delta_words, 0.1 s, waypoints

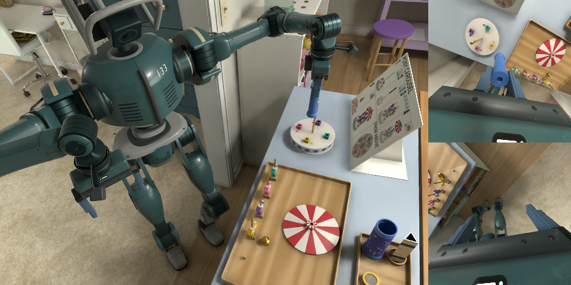R -290 567 391, 0 100 0, -84 0 -54, 110. L 261 609 791, -1 100 0, -23 0 -97, 33. Base. Camera 940, -8 72 69, 99 11 0

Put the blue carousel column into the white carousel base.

R right 0 L right 50 up 12 away 74 tipaway 1 ccw 10 close 33 B500500500
